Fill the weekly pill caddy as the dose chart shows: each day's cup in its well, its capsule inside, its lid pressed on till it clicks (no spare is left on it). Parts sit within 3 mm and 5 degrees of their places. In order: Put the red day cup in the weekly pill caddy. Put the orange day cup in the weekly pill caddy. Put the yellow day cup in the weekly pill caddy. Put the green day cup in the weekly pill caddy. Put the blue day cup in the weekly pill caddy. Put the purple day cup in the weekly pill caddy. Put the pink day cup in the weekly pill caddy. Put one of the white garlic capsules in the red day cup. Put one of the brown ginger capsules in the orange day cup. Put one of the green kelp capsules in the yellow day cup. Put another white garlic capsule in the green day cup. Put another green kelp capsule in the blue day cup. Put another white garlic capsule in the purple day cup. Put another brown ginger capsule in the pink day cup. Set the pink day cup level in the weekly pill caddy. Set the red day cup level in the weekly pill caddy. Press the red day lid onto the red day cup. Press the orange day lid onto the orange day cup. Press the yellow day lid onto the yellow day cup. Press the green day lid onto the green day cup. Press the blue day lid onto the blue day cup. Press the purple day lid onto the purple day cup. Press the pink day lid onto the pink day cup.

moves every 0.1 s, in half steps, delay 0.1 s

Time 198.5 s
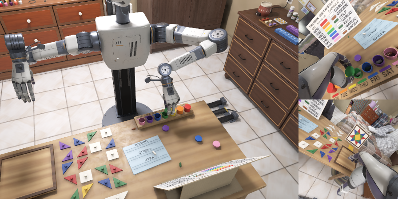C546 R366689450500600500526500403096t515488623i521606624m504606625r487607622l472604602e330695527 L526740466500600500466500594029t514475624i524431625m506430625r490458556l478458551e592665518

L491510500
L497506499
hold
hold
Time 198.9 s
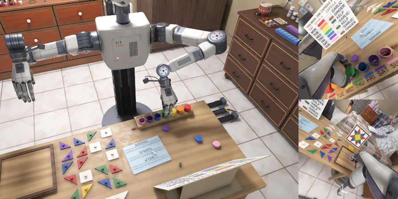C546 R366689450500600500526500403096t515488623i521606624m504606625r487607622l472604602e330695527 L525742466500600500467500594029t514475624i524431625m506430625r490458556l478458551e591666517

hold
L500506500
L500510500t503478493r500499500
L498516501
L500516500
L500516500
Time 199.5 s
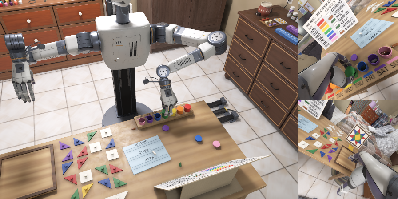C546 R366689450500600500526500403096t515488623i521606624m504606625r487607622l472604602e330695527 L524744466500600500467499594029t515475624i524431625m506430625r490457556l478458551e591668517

L500514500
L500512500
L500512500
L501514502
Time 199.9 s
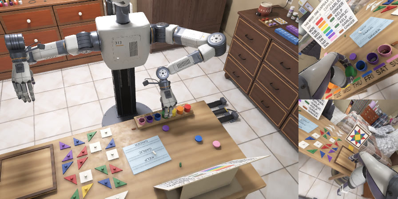C546 R366689450500600500526500403096t515488623i521606624m504606625r487607622l472604602e330695527 L524746466500600500467500594029t515475624i524431625m506430625r490457556l478458551e591669516

L501516502
L501516502
L501514502502500499500
L501514502
